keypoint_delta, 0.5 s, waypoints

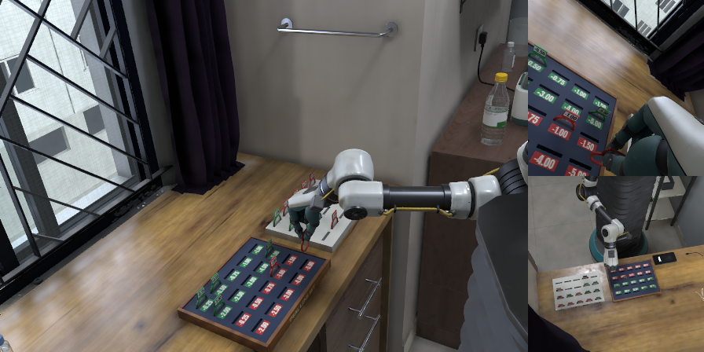R 30 677 906, -5 100 4, -79 -7 61, 0, tips 15 40 124, 17 53 126, 7 43 67, -10 41 59, -22 41 53. Base. Camera 1531, -4 50 87, 100 9 0

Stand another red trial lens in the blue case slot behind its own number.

R497526491500500500500500500t501508498i501493497m500500500r500500501l500500500 B500500500
